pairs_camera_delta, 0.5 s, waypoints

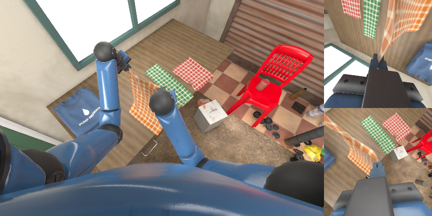R 13 -52 653, 6 -16 99, 96 -25 -10, 2. L -182 -215 744, 12 -5 99, -66 74 12, 6. Base. Camera 1744, 0 -47 -88

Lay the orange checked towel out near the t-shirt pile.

R: position x=-5 y=+4 z=-5 rotation rx=+0.4 ry=+0.3 rz=-0.1 grip=-1 | L: position x=-4 y=+4 z=-5 rotation rx=+0.4 ry=+0.3 rz=-0.1 grip=-6 | base forward=-3 left=+2 turn_left=+0.1
